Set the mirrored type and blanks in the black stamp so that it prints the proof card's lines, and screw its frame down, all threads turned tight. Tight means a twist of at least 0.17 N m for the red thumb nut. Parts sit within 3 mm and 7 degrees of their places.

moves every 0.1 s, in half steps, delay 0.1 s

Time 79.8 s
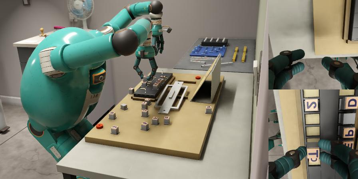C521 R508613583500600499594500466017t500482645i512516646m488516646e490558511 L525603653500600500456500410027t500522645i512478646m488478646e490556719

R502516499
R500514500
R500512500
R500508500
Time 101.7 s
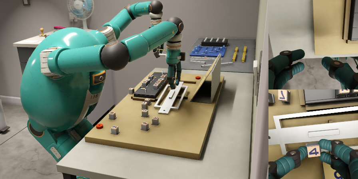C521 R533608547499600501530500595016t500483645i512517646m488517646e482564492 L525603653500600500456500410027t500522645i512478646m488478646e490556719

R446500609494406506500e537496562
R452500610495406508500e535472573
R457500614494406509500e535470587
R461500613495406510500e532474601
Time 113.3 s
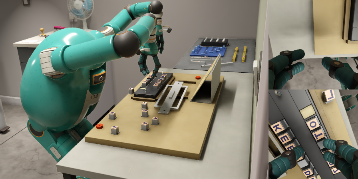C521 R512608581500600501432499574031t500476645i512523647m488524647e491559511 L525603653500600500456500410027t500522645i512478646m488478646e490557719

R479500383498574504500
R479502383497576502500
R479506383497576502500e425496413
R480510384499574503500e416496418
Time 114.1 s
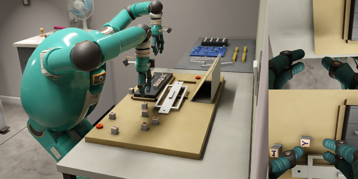C521 R504614533500600500534500594031t500476645i512523647m488524647e460559472 L525603653500600500456500410027t500522645i512478646m488478646e490557719

R499524491498512501500
hold
hold
hold
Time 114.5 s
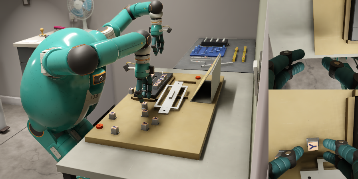C521 R504617532500600500539500592031t500476645i512523647m488524647e459561472 L525603653500600500456500410027t500522645i512478646m488478646e490557719

R502514499502498499500t500504500i500495500m500496500
R503530498502496499500t500505500i500494500m500495500
R501532497t500505500i500494500m500495500
R500522500t500502500i500499500m500498500
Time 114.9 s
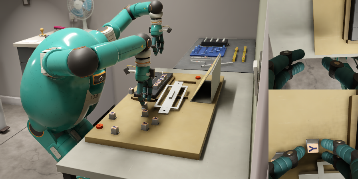C521 R504622531500600501537500593022t500480645i512519647m488519647e459563471 L525603653500600500456500410027t500522645i512478646m488478646e491557719

R500512500t500504499i500497499m500497499
R500508500t500502500i500498500m500497500
Rt500503499i500497499m500498499
Rt500503499i500496499m500498499
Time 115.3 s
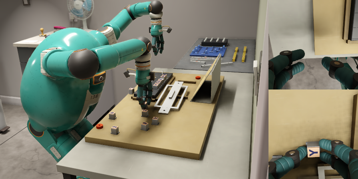C521 R505623531500600501537499593017t500483645i512516646m488517646e459564471 L525603653500600500456500410027t500522645i512478646m488478646e491557719

Rt500504499m500497499
hold
R500498500
R500482500500498500500
R501462502500490500500e499478506
R506436513500474500500i500496499e505466511
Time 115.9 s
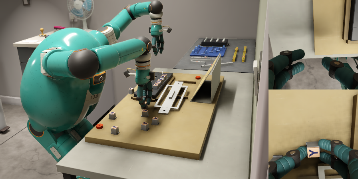C521 R505622531500600500537500593016t500483645i512516646m488517646e459564471 L525603653500600500456500410027t500522645i512478646m488478646e491557719

R513424527500458500500
R526442562500446500500
R538476592500440500500
R543494608500440500500
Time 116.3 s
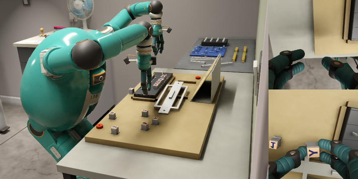C521 R507609538500600500510500600016t500483645i512516646m488516646e465558476 L525603653500600500456500410027t500522645i512478646m488478646e490557719

R544498609500440500500e581498585
R543500608502440499500
R543500608502440499500
R544502609502440499500
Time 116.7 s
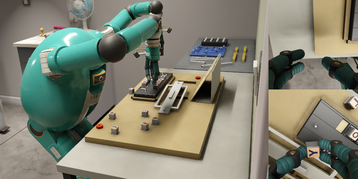C521 R517608564499600500460500592016t500483645i512516646m488516646e486559500 L525603653500600500456500410027t500522645i512478646m488478646e491557719

R544500609502440499500e550506603
R543500608503440498500e541502607
R543500608502442496500e531502611
R542502602501444497500e524508611
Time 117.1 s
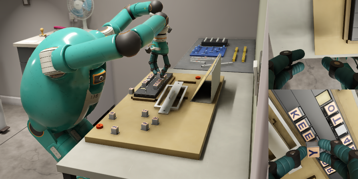C521 R525608585498600500428499569016t500483645i512516646m488516646e493560518 L525603653500600500456500410027t500522645i512478646m488478646e490556719

R537504590502448499500e514508603
R527512564502462499500
R516520535502476499500
R507514515
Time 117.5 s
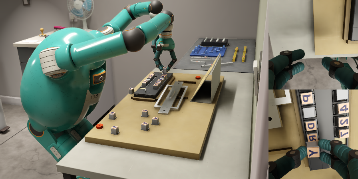C521 R532609604498600499408498539016t500483645i512516646m488516646e496561539 L525603654500600500456500410027t500522645i512478646m488478646e491557719

hold
R502500499501500497500
hold
hold
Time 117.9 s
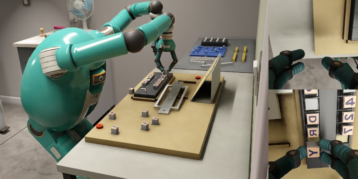C521 R533611606498600500406498535016t500483645i512516646m488516646e497563541 L525603653500600500456500410027t500522645i512478646m488478646e490557719

R497510499
R496518500500502500500
R496522500
R498518501
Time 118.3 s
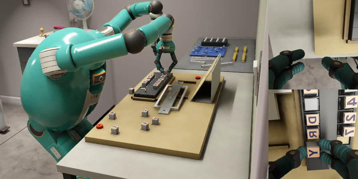C521 R533613606499600500406499535016t500483645i512516646m488516646e497564541 L525603653500600500456500410027t500522645i512478646m488478646e490557719

R498516501
R500516500
R500514500
R500508500
